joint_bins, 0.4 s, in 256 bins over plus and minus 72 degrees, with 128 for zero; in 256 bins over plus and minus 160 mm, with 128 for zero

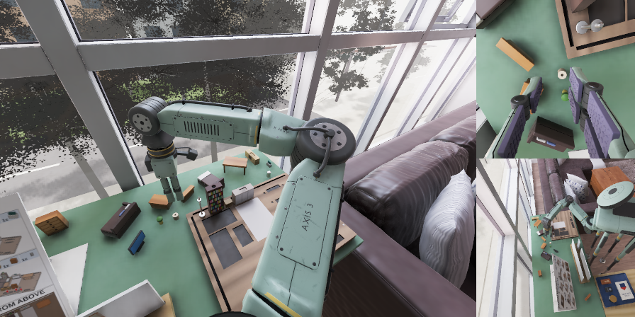R joints 38 110 -80 111 112 -92 -25, 638 160 117, 1 0 -100, -98 -18 -1, 34. Torso joints 567. Base. Head -4 37. Camera 243 -6 531, 80 -6 -60, -7 -100 0

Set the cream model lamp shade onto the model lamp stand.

125 123 119 135 121 136 135 73 128 128 128 128 128 128
